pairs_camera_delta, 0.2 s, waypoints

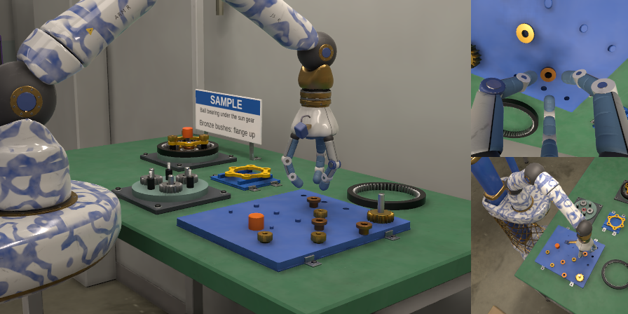R 153 45 1309, 0 97 22, -61 -18 78, 40, tips 0 -28 147, 24 14 147, -24 14 147. Base. Camera 1223, 0 -98 -22

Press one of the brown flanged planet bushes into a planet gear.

position x=+3 y=+5 z=+0 rotation rx=+0.1 ry=+0.1 rz=-0.5 grip=+1 thumb thumb_x=+0 thumb_y=+0 thumb_z=+0 index index_x=+0 index_y=+0 index_z=+0 middle middle_x=+0 middle_y=+0 middle_z=+0 | base forward=+0 left=+0 turn_left=+0.0
